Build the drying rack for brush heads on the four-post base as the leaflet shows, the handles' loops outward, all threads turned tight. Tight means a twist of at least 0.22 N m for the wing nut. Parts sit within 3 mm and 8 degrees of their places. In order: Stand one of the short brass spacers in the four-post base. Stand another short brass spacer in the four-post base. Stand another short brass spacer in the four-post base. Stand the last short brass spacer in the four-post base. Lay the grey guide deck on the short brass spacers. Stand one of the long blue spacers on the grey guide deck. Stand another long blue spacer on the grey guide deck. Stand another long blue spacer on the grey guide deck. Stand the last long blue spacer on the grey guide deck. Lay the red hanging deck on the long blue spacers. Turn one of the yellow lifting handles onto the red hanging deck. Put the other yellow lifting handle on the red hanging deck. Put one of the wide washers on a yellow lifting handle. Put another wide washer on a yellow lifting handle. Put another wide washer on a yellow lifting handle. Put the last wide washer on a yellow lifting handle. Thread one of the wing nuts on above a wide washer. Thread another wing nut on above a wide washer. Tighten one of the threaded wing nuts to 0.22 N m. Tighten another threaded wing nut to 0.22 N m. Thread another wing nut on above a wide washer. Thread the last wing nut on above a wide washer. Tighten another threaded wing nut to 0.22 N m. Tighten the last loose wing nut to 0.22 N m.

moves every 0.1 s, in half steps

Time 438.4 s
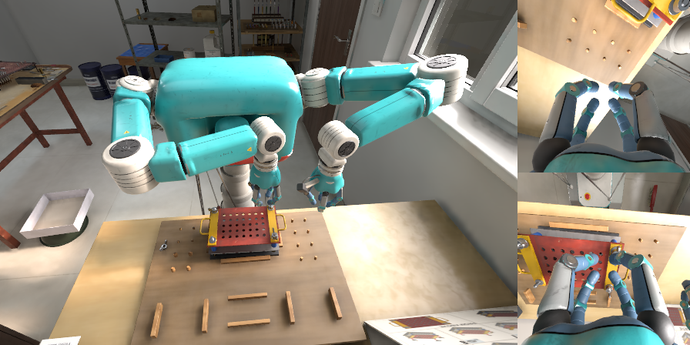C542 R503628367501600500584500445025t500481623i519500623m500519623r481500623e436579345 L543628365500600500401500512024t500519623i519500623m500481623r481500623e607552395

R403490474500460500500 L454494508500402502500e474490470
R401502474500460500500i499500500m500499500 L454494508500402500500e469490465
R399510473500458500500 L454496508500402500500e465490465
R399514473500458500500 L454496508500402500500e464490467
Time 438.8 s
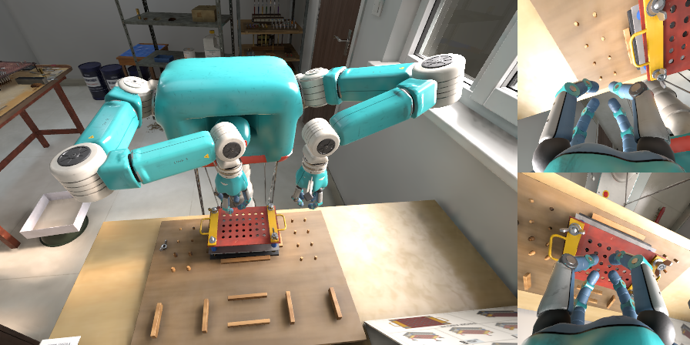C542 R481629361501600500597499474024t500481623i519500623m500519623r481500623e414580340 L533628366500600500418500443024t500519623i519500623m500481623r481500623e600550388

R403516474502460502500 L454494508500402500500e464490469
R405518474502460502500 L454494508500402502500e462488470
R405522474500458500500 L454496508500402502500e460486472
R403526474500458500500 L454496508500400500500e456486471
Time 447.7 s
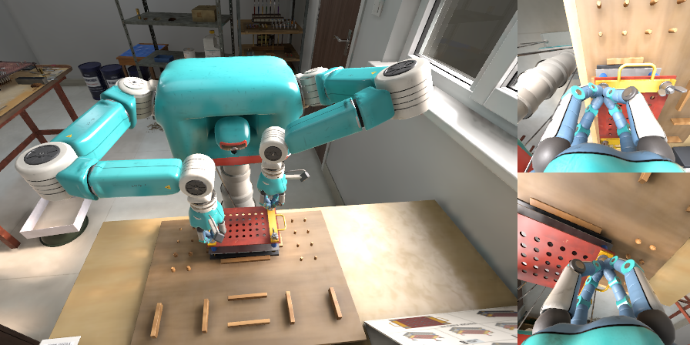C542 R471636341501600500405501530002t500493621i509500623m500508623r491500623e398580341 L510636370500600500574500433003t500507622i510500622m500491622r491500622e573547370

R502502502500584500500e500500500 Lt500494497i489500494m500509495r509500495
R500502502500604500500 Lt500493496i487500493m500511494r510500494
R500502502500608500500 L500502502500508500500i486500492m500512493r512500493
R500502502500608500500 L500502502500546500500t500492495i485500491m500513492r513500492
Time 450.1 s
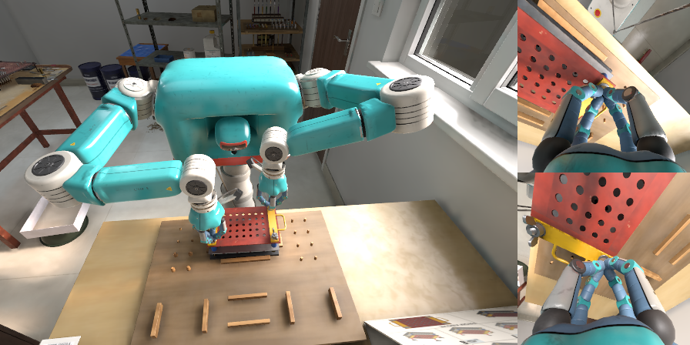C542 R471636340501600500471500404000t500495620i509500623m500508623r491500623e398587341 L510636370500600500509500600003t500507622i510500622m500491622r491500622e577555369

R499502504500602500500 L496504501500612500500
R499502504500564500500 L498504502500614502500e502510498
R499502504500524500500t500504498 L498504502500606502500
L498504502500568500500
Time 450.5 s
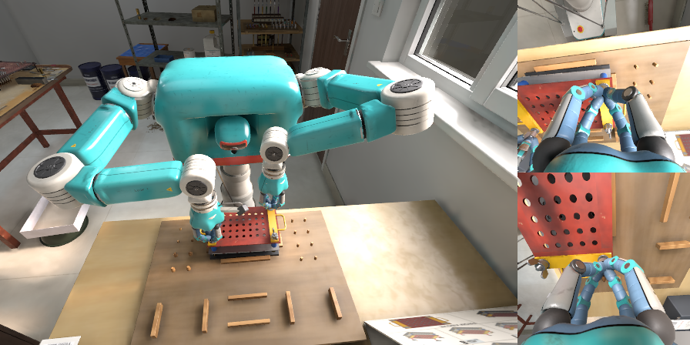C542 R471636340500600499429500429000t500496619i509500623m500508623r491500623e398588341 L510636370500600500578500562003t500507622i510500622m500491622r491500622e578556369

hold
hold
Rt500502499i488500493m500488493r512500493 L498504502500502500500
Rt500497502i496500498m500495498r505500498
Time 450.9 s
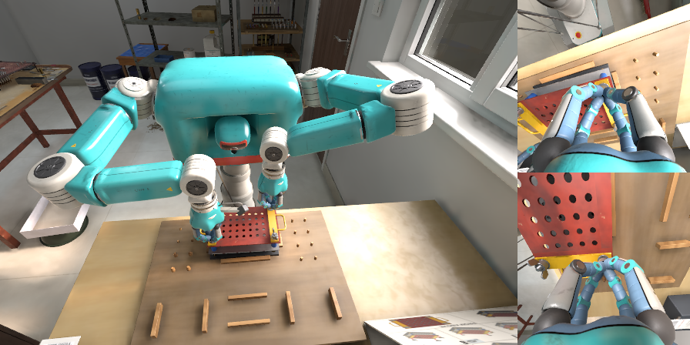C542 R471636340500600499429500429000t500496620i509500623m500508623r491500623e398588341 L510636370500600500585500553003t500507622i510500622m500491622r491500622e578556369

hold
hold
R500486502502458498500 L498486502500456500500
R498474502502414498500t500496501i498500498m500498498r502500498 L496472499500412500500t500495497i490500494m500509495r509500495e499478506
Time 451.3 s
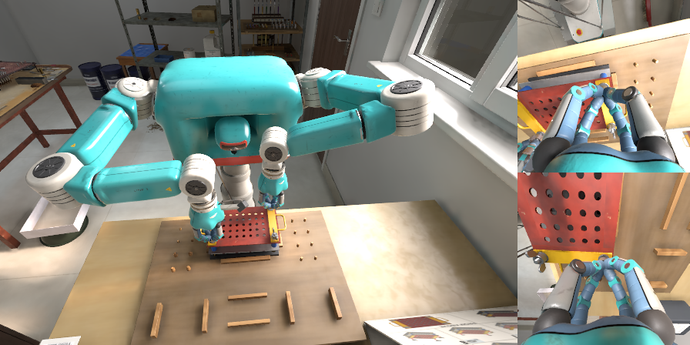C542 R471635340501600501446501416001t500493621i509500623m500508623r492500622e398587341 L510635370500600501571499571000t500506621i509500622m500493621r493500621e577556369

R498474502500396500500t500493502i503500500m500503500r497500500 L496470499500398500500t500502500i498500499m500501499r500500499e499472508
R500488502500394500500t500492502i506500501m500507501r493500501 L500484500500396502500t500509503i507500502m500492503r492500503e499478508
R500498500500396500500i506500501m500507501 L502496500500394500500t500509502m500492503r492500502
R500498500500396500500 L500498500500396500500
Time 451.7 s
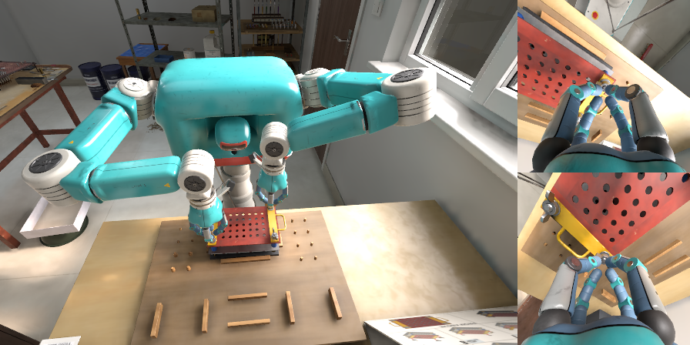C542 R471633340501600500521500402015t500485623i513500623m500513623r486500623e398585341 L509632369500600501501499600013t500513623i513500623m500487623r487500623e577551370

R500496502500396500500 L500498502500396500500
R500496502500396500500 L500498502500396500500e496490501
R500498502500396500500 L500498502500396500500m500499500
R498498502500396500500e498490500 L500498502500396500500
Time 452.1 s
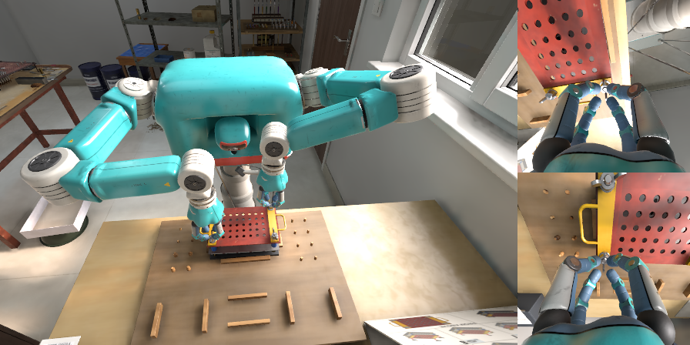C542 R471632341501600500584499446017t500485623i515500623m500515623r485500623e398584341 L509632369500600500430499571016t500515623i515500623m500485623r485500623e576550371

R498498502500394500500 L500498502500394500500
R500498500500396500500 L500498502500396500500e492484503
R500498500500396498500 L500498502500396500500
R500498502500394498500 L500496502500394500500
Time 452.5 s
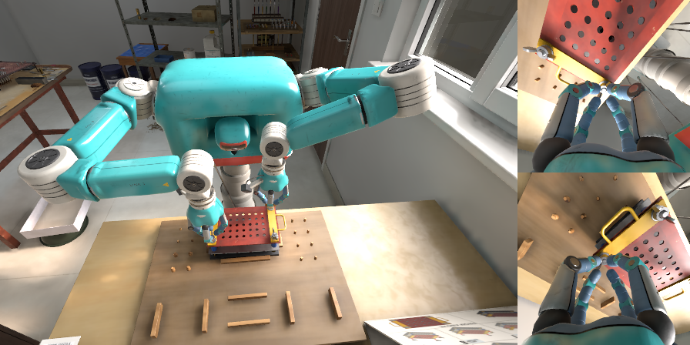C542 R470632340501600500598499521017t500485623i515500623m500515623r485500623e397583341 L509632369500600500400500501017t500515623i515500623m500485623r485500623e575547371

R500496502500396500500 L500498502500394500500
R502496502500396500500 L500498502500396500500e490484503
R500498502500394500500 L500498502500396500500
R500498502500396500500 L500496502500396498500
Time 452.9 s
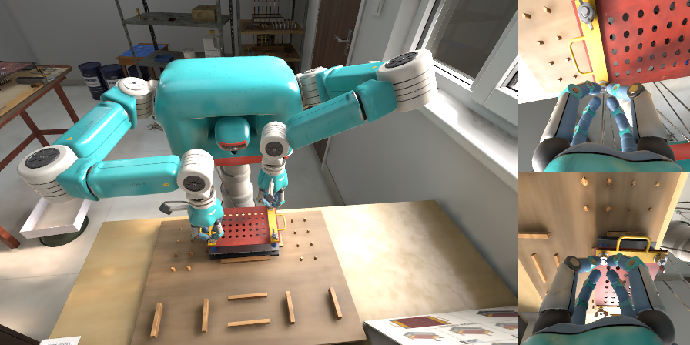C542 R470632341501600501554499584017t500485623i515500623m500515623r485500623e397582341 L509632369500600500429500430017t500515623i515500623m500485623r485500623e574544372

R500498502500396500500e498494500 L500498502500396500500
R500498502500394500500 L500498502500394500500
R500498502500394500500 L500498502500394500500e492486503
R500498502500396498500 L500498502500396500500
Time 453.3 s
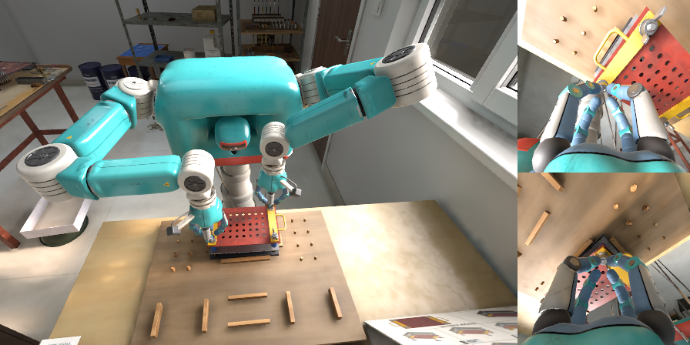C542 R471632340500600501478500598017t500485623i515500623m500515623r485500623e398581341 L509632369500600500500500400017t500515623i515500623m500485623r485500623e572542372

R500496502500396498500 L498496502500396500500e487482504
R500500502500402500500 L500500502500404500500
R500512502500438500500 L500512502500440500500
R500522502500486500500 L500522502500486500500
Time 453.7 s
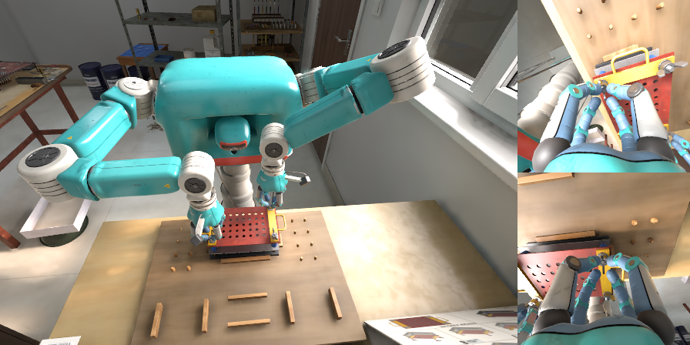C542 R471634341501600501430500571017t500485623i515500623m500515623r485500623e398582341 L509634370500600500552500415017t500515623i513500622m500485623r485500623e570539372

R500518500498544500500 L500518500500542500500
R500506500498588500500 L500508500500588500500i502500501e503512494
R500498502500608500500 L500500500500608500500
R498498502500612500500e500498500 L500498498500612500500
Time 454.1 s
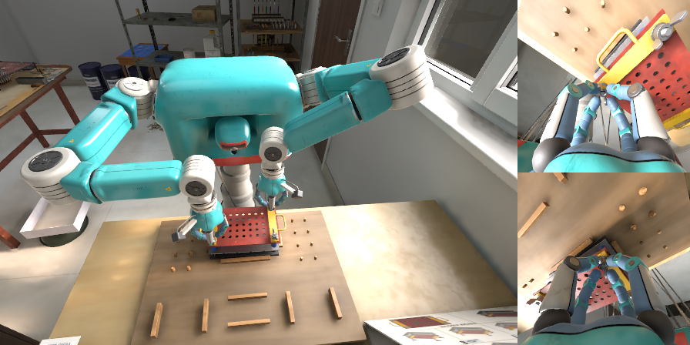C542 R471636341501600500487500599018t500484624i515500623m500515623r485500623e397584341 L509636370500600501491501400017t500515623i515500623m500485623r485500623e570542371

R498498500500612500500 L500498498500610500500
R498498500500612500500 L500498498498612502500i501500500
R498498502500610500500t500500499 L498498500498612502500
R500498502500610502500 L498498500500612500500e505510497
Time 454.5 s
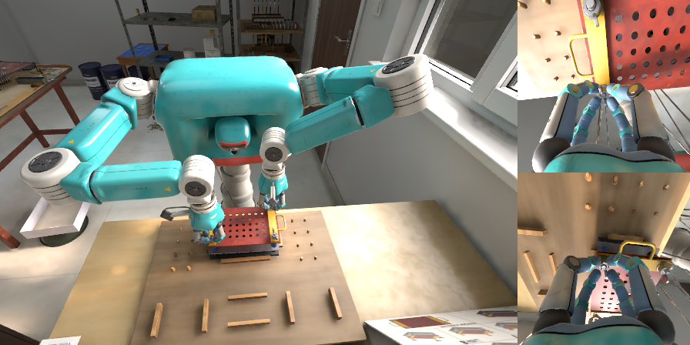C542 R471636341501600500564499577018t500485623i515500623m500516623r485500623e397584341 L510636370500600500420500440017t500515623i516500623m500485623r485500623e572546370

R500498502500612500500 L498496500500612500500
R500498502500612500500 L498496502500612500500
R498498502500612500500t500501500 L498498502500612500500e502506498
R500496502500612500500m500499499 L498498502500612502500
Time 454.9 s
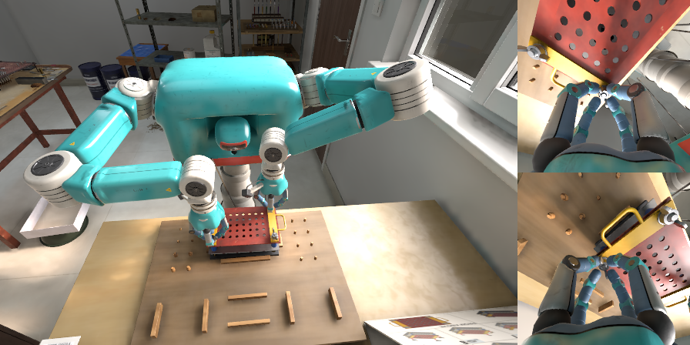C542 R471636341501600500600499504018t500485623i515500623m500516624r485500623e397586341 L509636369500600501402500519017t500515623i516500623m500485623r484500623e573548370

R500496502500612500500 L500498502500612502500i499500500
R500498500500612500500 L500498502500610500500
R500498500500612500500m500498499 L500498500498610500500e502506498
R500498500500612500500 L500498500498612500500i499500500
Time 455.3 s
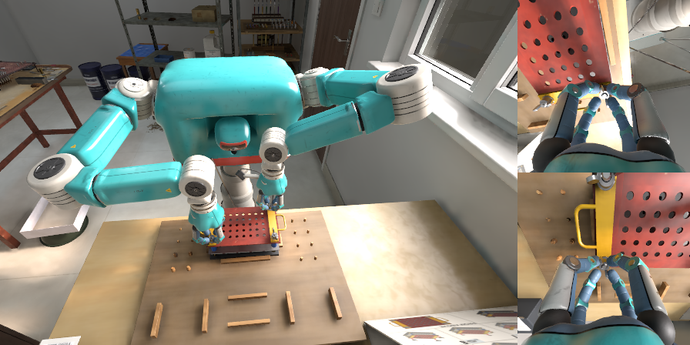C542 R471636341501600500570499428018t500485623i515500623m500516623r485500623e398588341 L509636369500600500448500585017t500515623i516500623m500485623r484500623e574550370

R500498500500612500500 L502498500500612500500
R500498500500612500500 L500498500500612500500e504508499
R498498502500612502500t500501500 L500498500500612500500r501500500
R498496502500612502500 L500498500500612500500r501500500
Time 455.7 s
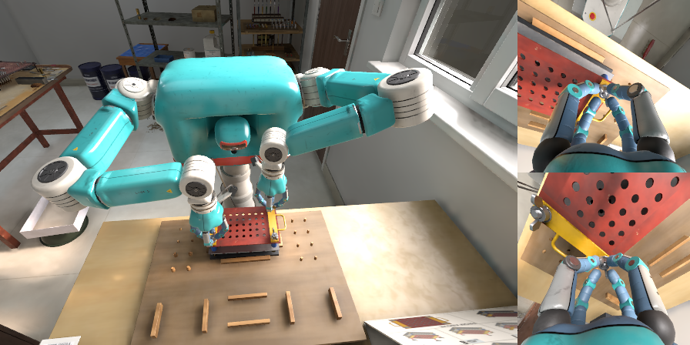C542 R471636341500600500494500400017t500485623i515500623m500515623r485500623e398591342 L509636370500600501528499596017t500515623i515500623m500485623r485500623e575552369

R500498500500610500500m500498500 L500498498500612500500e504508499
R500498502500612500500 L498498498498612500500
R500498502500612500500 L498496500498610500500e498500500
R500498502498604500500 L498496500500604500500
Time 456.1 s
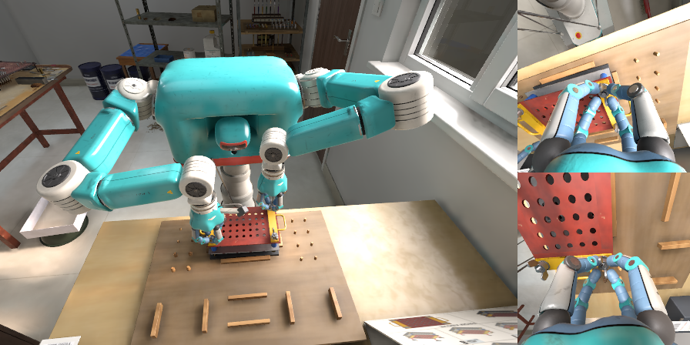C542 R471637340501600501422501437017t500485623i515500623m500515623r485500623e398594342 L510636369500600500590500544017t500515623i515500623m500485623r485500623e576553369

R498498502498564500500e502500500 L498498500500566500500
R500498502500522500500 L498498502500524500500
hold
hold
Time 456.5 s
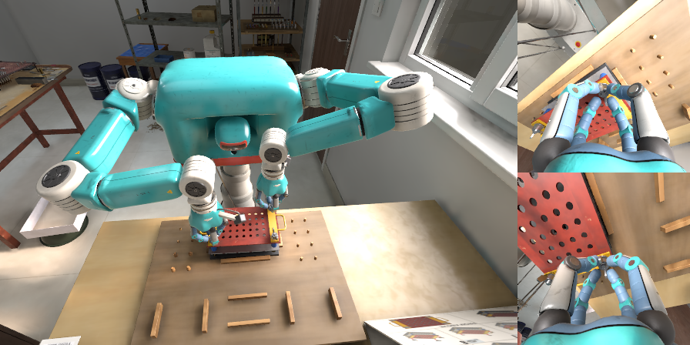C542 R471636340501600500412501453017t500485623i515500623m500515623r485500623e398594342 L509637369500600501597500526017t500515623i516500623m500485623r485500623e576553369

R500484502500454500500 L498482502500454500500
R500472502500408500500 L498470502500408500500
R500476502500390500500m500500499 L500476502500390500500e499476508
R500490502500390500500t500499500m500501500 L502492502500388500500e495480505
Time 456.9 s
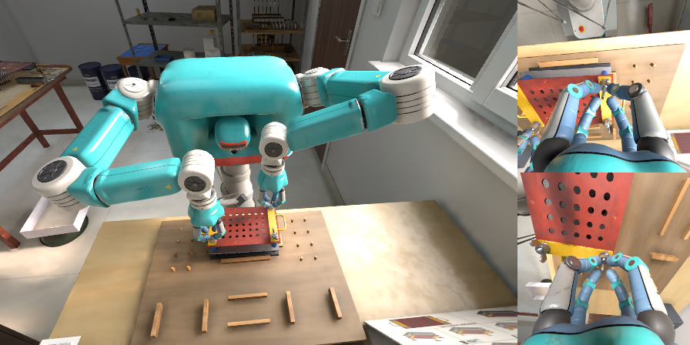C542 R471633341501600500458500409015t500485623i515500623m500514623r485500623e398590342 L509633369500600501561500579017t500515623i515500623m500485623r485500623e576550370

R500496500500388500500 L502498502500388500500e495486503
R500498500500390498500 L500498502500390500500
R500496502500390498500 L500496502500390500500
R498498502500388500500 L500498502500388500500e493486503
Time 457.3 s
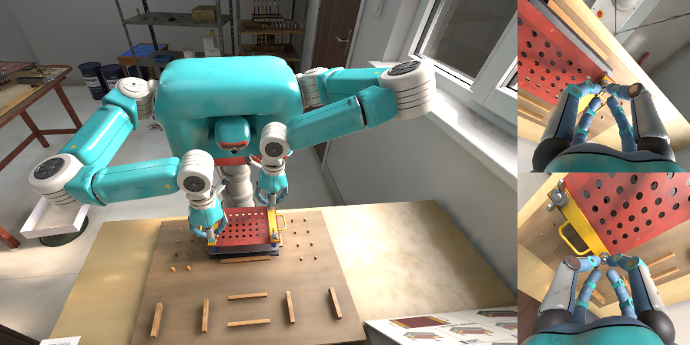C542 R471633341501600500539500408017t500484623i515500623m500515623r485500623e398588341 L509633369500600501482499598017t500515623i515500623m500485623r485500623e575548371

R500498502500390500500 L500498502500388500500
R500498502500390500500 L500498502500390500500
R500496502500388500500 L500496502500390500500e492486503
R500496502500388500500 L500496502500390500500
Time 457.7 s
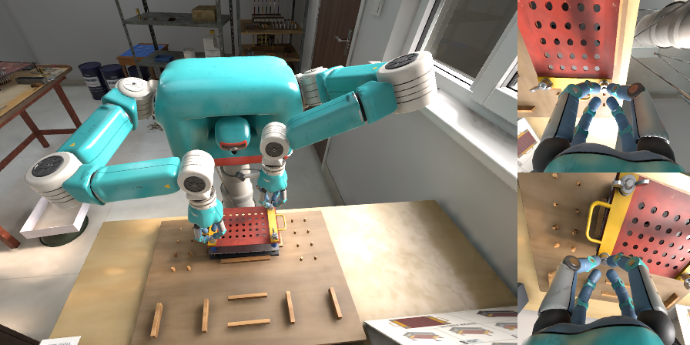C542 R471633341501600500594499467017t500484623i515500623m500515623r485500623e398587341 L509633369500600500415499553017t500515623i515500623m500485623r485500623e574545371

R500496502500388500500 L500498502500388500500
R500498500500390500500 L500498502500388500500e489482505
R500498500500388500500 L500498502500388500500
R500498502500388498500 L500496502500388498500
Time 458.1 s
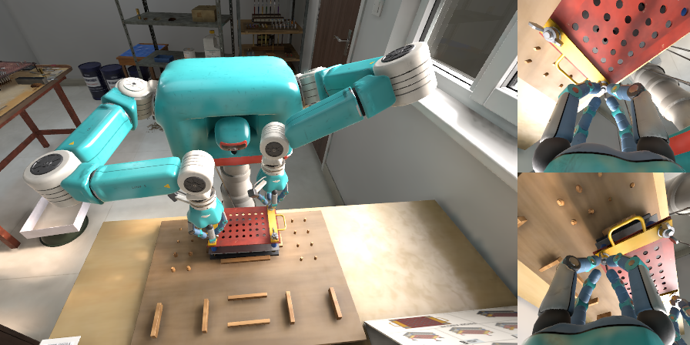C542 R470633340501600500588499548017t500484623i515500623m500515623r485500623e398586341 L509633370500600500404500473017t500515623i515500623m500485623r485500623e572541372

R500498502500388498500e498488500 L500496502500388500500e487484504
R500498502500390500500 L500498500500390500500
R500496502500388500500 L500498502500388500500
R500498502500388500500 L500498502500388500500e485480506
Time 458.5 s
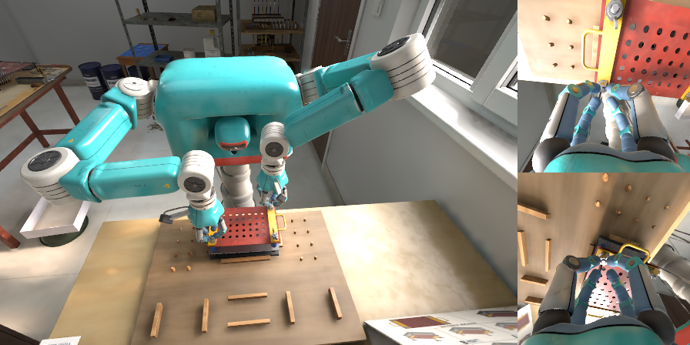C542 R471633340501600501524499597017t500484623i515500623m500515623r485500623e398584341 L509633369500600500456500410017t500515623i515500623m500485623r485500623e569538373

R500496502500388500500 L500496502500388500500
R500496502500390498500 L498496502500390500500
R500498502500390498500 L500498502500390500500e481480505
R500500502500398500500 L500500500500396500500
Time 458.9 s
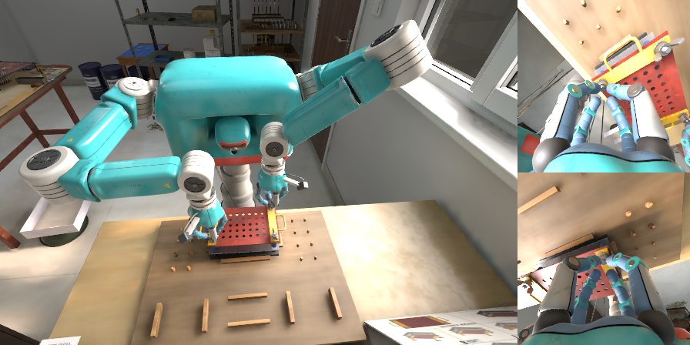C542 R471633341501600501445500583017t500484623i515500623m500515623r485500623e398583341 L509633369500600500536500407017t500515623i515500623m500485623r485500623e566533375

R500512502498434500500 L500512502500434500500
R500522500498482500500 L500522502500484500500
R500516500500542500500 L500518500500542500500
R500504502500588500500 L500504500500588500500
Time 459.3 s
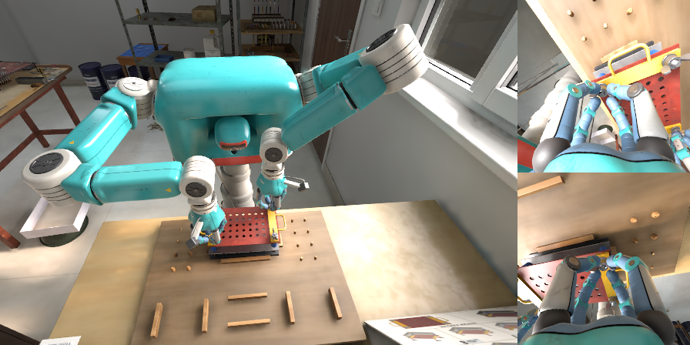C542 R471637340501600500448500585017t500484623i515500623m500515623r485500623e398585341 L509637369500600500532500405017t500515623i515500623m500485623r485500623e564535373

R499498504500608500500 L500498502500608500500e511516495
R500498502500612500500 L498498502500612500500
R500498500500612500500 L498498502500612500500t500500501
R500498500500612500500e502500500 L500498502500612500500
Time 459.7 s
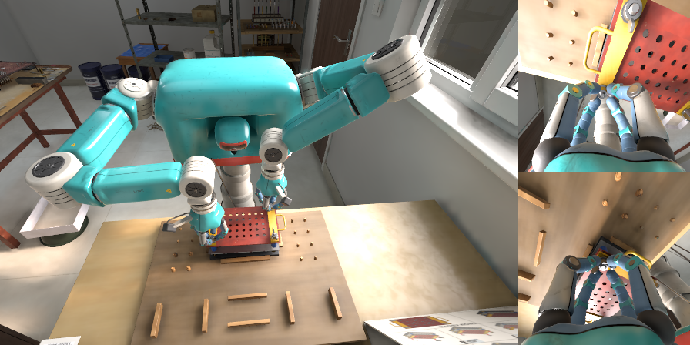C542 R471637341501600500528499596017t500484623i515500623m500515623r485500623e398587341 L509637369500600501452501412018t500515623i515500623m500484623r485500623e567539372

R500498502500612500500 L500498502500612500500
R498498502500612500500 L500498502500612500500e507510497
R500498500500612502500r500500499 L500498500500610502500
R500498500500612502500 L500498500500612502500
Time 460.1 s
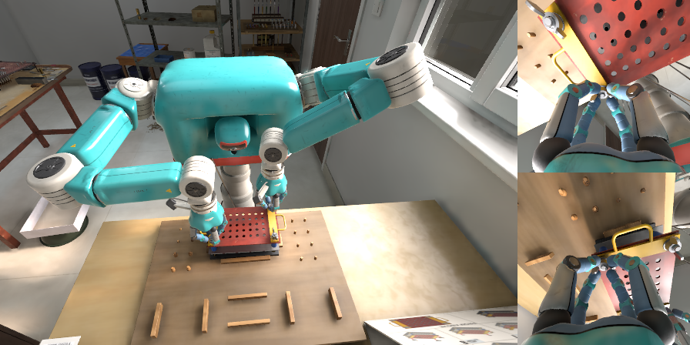C542 R471637341501600500590499544017t500484623i515500623m500515623r484500623e398588341 L509637370500600501403500477018t500515624i515500623m500484623r485500623e569541371

R500498500500612500500 L502498500498612500500
R498498500500612500500 L500498500498612500500t500500499m500501500e507510497
R498498502500612500500i499500499r501500500 L500498500500612500500
R500498502500612502500 L498498498500612500500
